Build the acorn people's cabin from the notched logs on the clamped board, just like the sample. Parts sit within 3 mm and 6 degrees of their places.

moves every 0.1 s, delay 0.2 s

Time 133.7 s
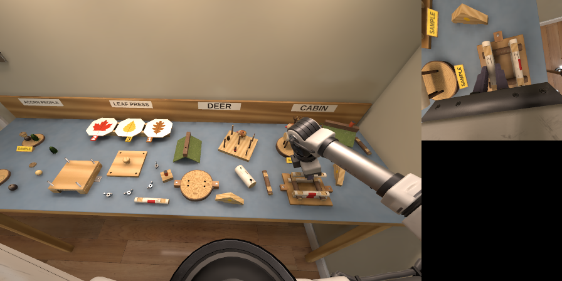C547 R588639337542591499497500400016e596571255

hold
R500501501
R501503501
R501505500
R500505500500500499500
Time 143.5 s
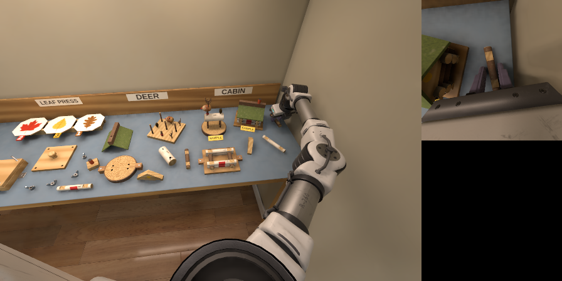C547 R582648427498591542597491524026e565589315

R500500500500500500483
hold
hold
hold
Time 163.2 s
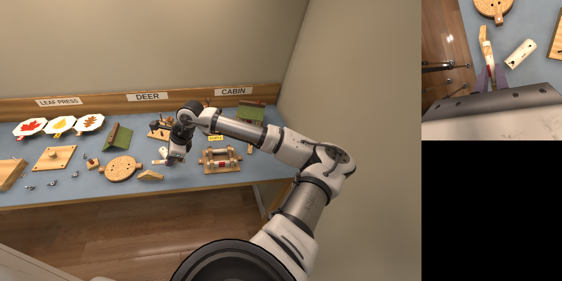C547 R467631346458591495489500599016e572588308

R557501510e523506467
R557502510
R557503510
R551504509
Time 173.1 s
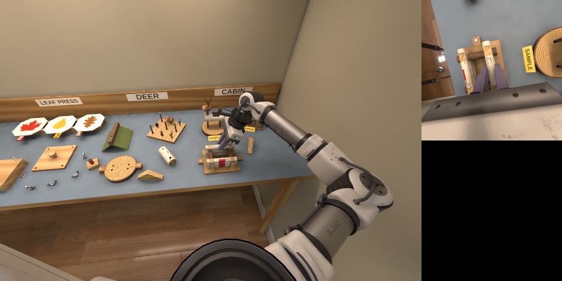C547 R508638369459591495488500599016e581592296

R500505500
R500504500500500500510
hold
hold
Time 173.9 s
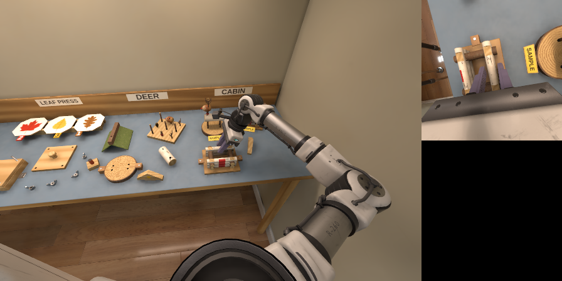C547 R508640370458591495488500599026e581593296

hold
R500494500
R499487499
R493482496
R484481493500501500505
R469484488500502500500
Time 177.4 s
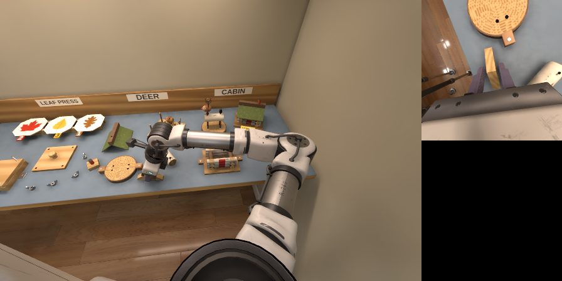C547 R442646340461592501502500600031e553590323

hold
hold
hold
hold
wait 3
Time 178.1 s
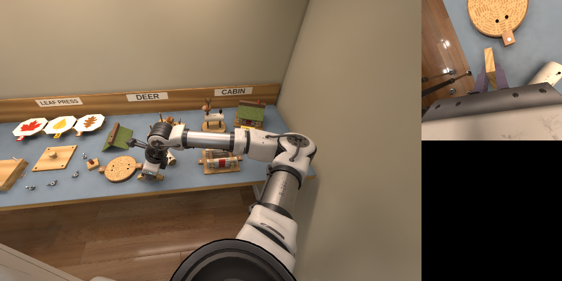C547 R442646340461592501502500600016e553590323

R501494500
R502487500
R508476502500504500500
R516469505500510500500
R529469509500518500500
R541473512500524500500
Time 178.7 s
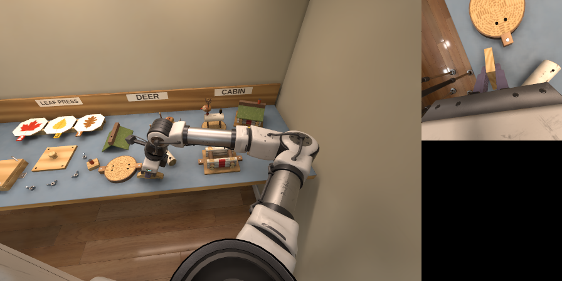C547 R443641341461592502504500600016e555587323

R549479514500528501500
R552485515500529500500
R553490516499530500500
R554493516499530500500
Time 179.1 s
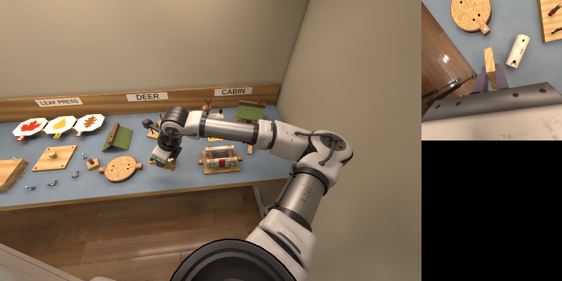C547 R461629346463592516540500592016e571579310

R554495516500530500500e527497466
R555497516500530500500
R555498516500530500500
R555499516500530499500
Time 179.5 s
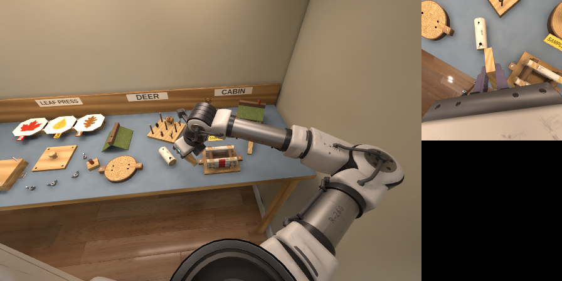C547 R483626353473592529575501567016e582577296

R555500516500530499500
R554502516500528500500
R548504514500522500500
R539506511500515499500
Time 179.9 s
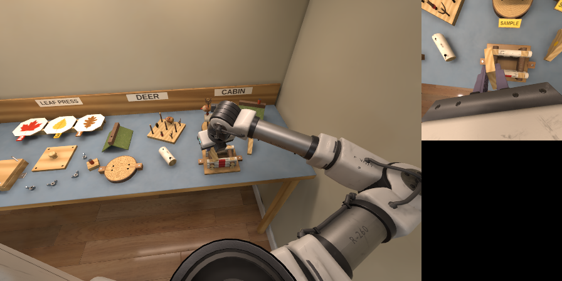C547 R503626359486592537594501534016e587576288

R524508507500507499500
R511509503500503500500
R504507501
hold
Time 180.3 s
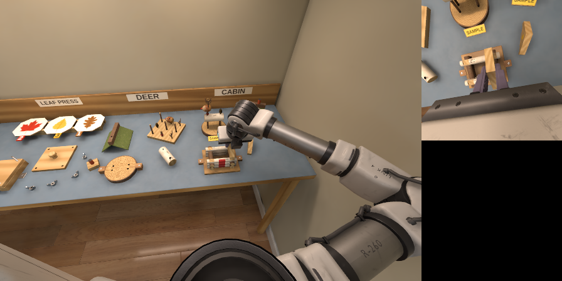C547 R519628364495592539599501512016e590577281

hold
hold
R499503500
R499507500500500499500
R500509500
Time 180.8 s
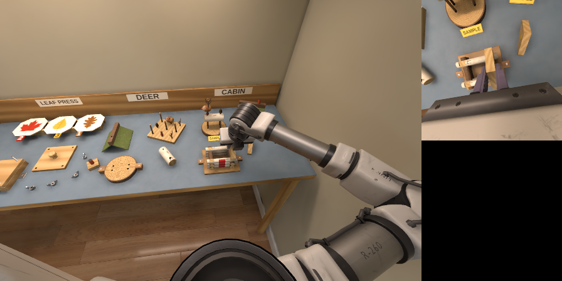C547 R520630364495592539599501511016e590578281

R500509500
R500508500
R500506500
R500503500
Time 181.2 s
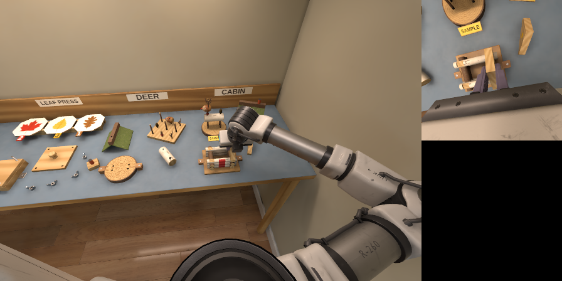C547 R520633364496592539599500511016e590579281

R500501500
hold
hold
R500500500500500500510
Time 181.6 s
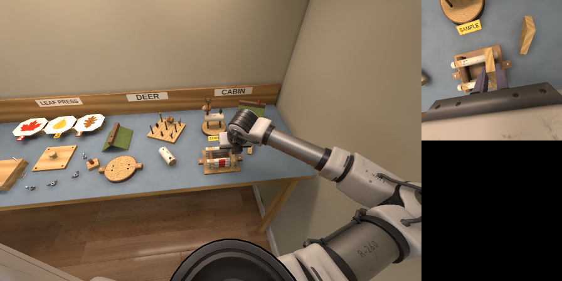C547 R520635364496592539599500511016e590580281

hold
hold
hold
hold
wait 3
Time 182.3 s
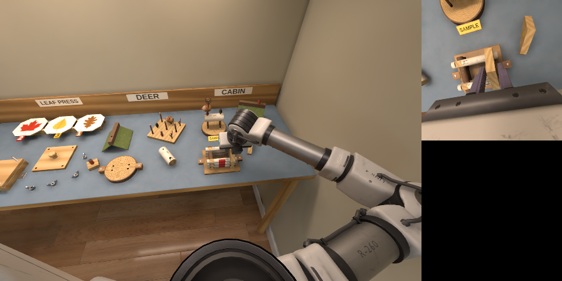C547 R520635364496592539599500511026e590580281

R500495500
R500488500
R500480500
R501475501500500500505
R508477507500502500500
R517483514500505500500
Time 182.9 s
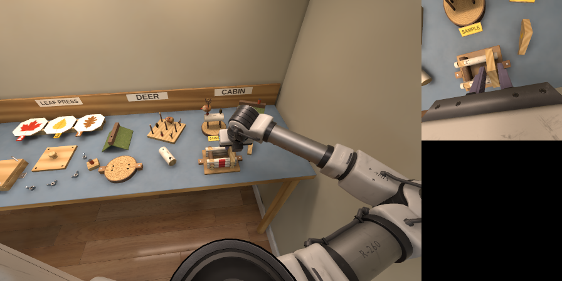C547 R520630364496592539599500511026e590577281

R528491522500509500500
R535496528501512500500
R539504531501513500500
R537510530501513500500
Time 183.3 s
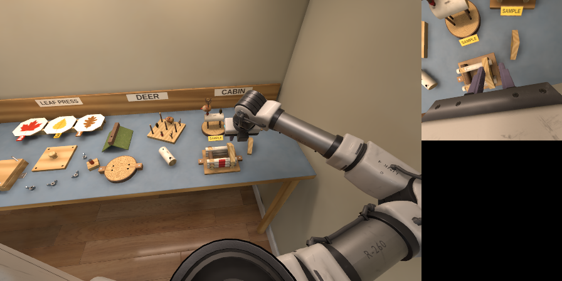C547 R528623371500592540600500502031e590573282

R530517524501511500500
R520521516501509500500
R511519508
R504513503500502500500
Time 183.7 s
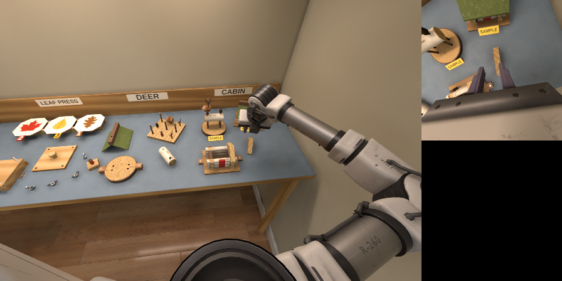C547 R542627382506591540599500485031e589577284

R501507501500501500500
hold
hold
hold
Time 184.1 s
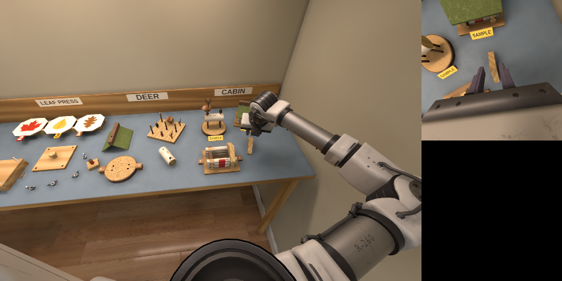C547 R544632383507591540598500481031e588578284

R499506500
R499512500500499500500
R500520500
R501523500
R500522500
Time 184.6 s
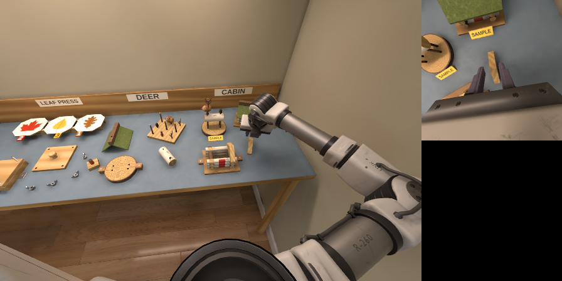C547 R543636383507591540598500482031e588581284

R500518500
R500513500
R500509499
R500505500
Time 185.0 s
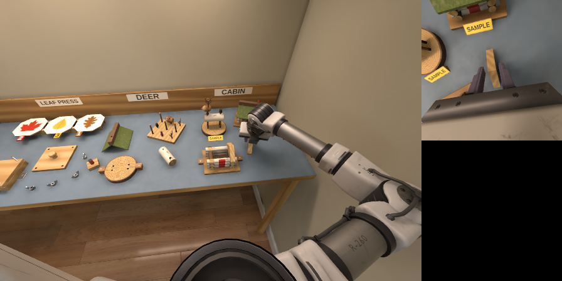C547 R543644383507591540598500482031e588585284

R500502500
hold
R500500500500500499478
hold
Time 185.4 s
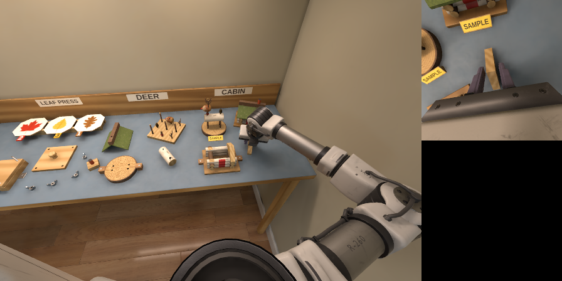C547 R543646383507591540598500482031e588585284

R500500500500500500500
hold
hold
hold
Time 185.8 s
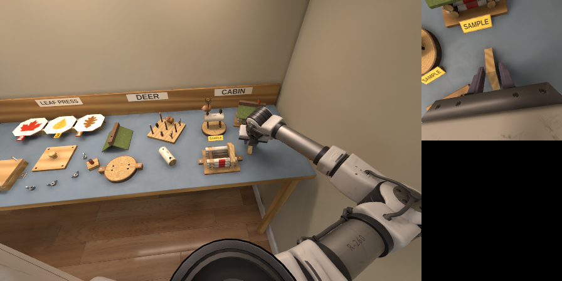C547 R543646383508591540598500482026e588585284

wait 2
R500493500
R500485500
R499471499500499500500
R495460498500498500500
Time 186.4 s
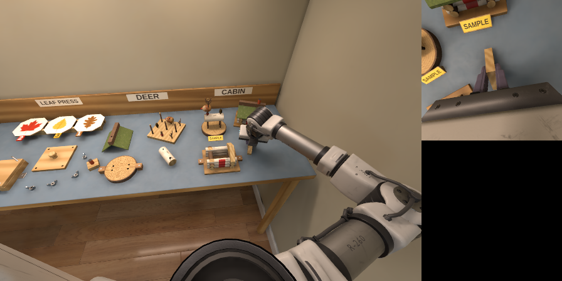C547 R543644383507591540598500482016e588584284

R486454493500496500500
R475456488500494500500
R463466482500492500500
R455477478500491500500
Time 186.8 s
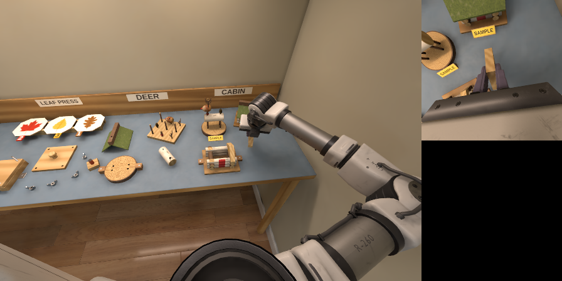C547 R540628381506591541599500486016e588575284

R450488476500491501500
R448495475500491501500
R448502475500491500500
R450507476500491500500e490504519
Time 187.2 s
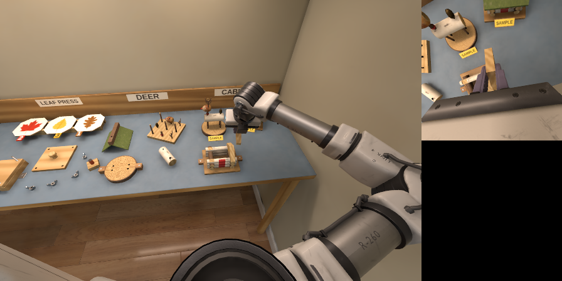C547 R521620372500591541600500498016e587571287

R459516480499493500500
R470522486499495501500
R484521493
R494516497
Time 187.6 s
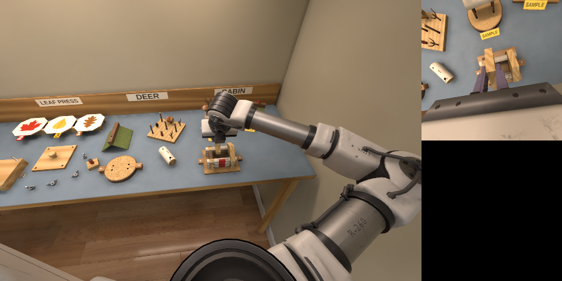C547 R503623363496591541600500509016e583573295

R499509499500499500500
hold
hold
hold
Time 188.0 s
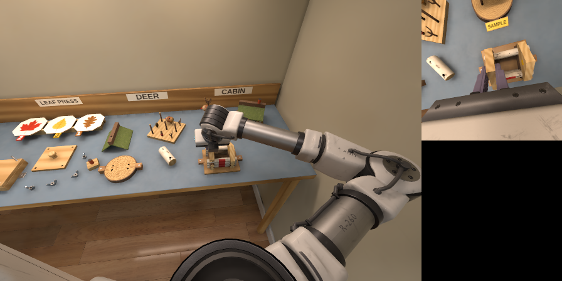C547 R500629361495591541599501511016e583575295

R500503500
R500507500501501499500
R500510500
R500510500500500500500
R500508500
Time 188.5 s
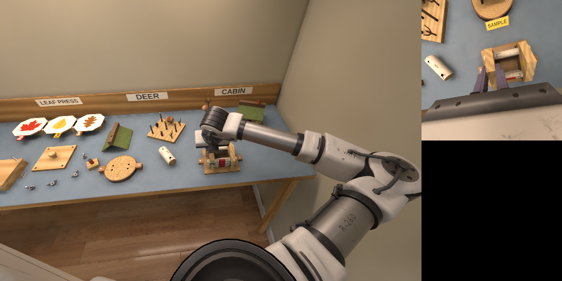C547 R500631361496591541599500511016e582576296

R501506500
hold
hold
hold
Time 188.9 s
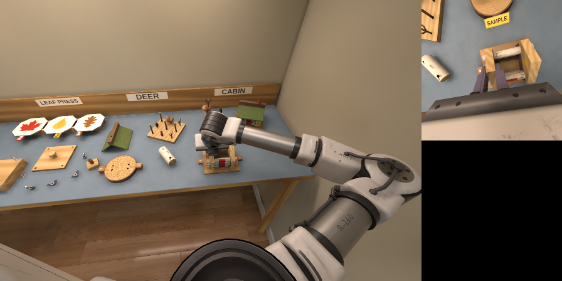C547 R500634361495591541599500511016e583578295

R500500500500500500510
hold
hold
hold
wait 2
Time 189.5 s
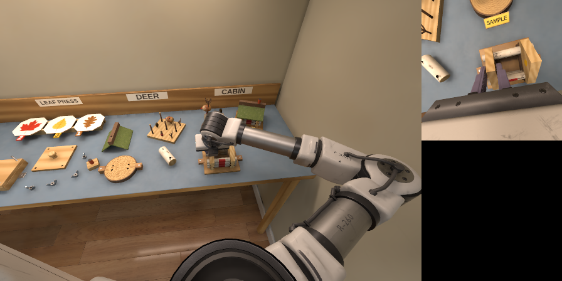C547 R500634361495591541599500511026e583578295

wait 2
R500494500
R499487500
R497477501
R492471502500500500504
R479474506
